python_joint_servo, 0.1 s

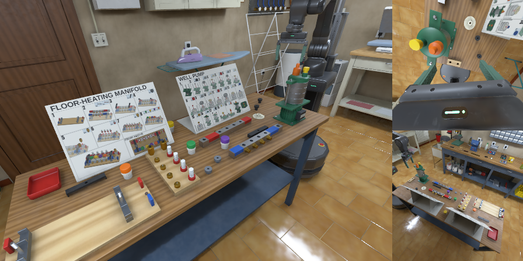R joints -8 34 70 0 76 -2, 605 7 1090, 0 0 -100, 17 -99 0, 107. Torso joints 486. Base. Camera 1655 383 1297, -59 -61 -52, -70 71 -4
arm.servo_j([-0.135, 0.600, 1.213, -0.004, 1.326, -0.032])
arm.gripper.move(0.107)
torso.move(0.486)
base.move(0.000, 0.000, 0.000)

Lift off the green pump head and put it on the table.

arm.servo_j([-0.195, 0.619, 1.090, 0.005, 1.433, 0.174])
